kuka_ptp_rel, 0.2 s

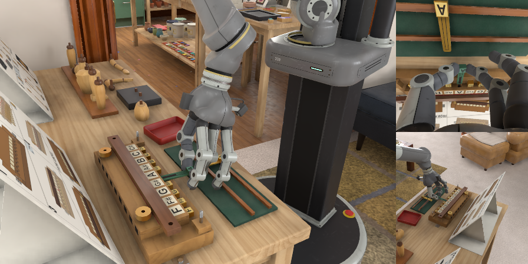R joints 47 64 74 119 -114 68 -18, 638 69 45, 35 -1 -94, 26 96 8, 9, tips 0 -16 175, 30 60 178, 0 16 177, -30 61 178. Torso joints 719. Camera 1087 528 476, -63 -62 -48, -71 71 1

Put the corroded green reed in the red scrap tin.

PTP_REL {A1 1.41, A2 -1.77, A3 2.48, A4 2.08, A5 1.55, A6 1.11, A7 0.06}
GRIP(0.0)
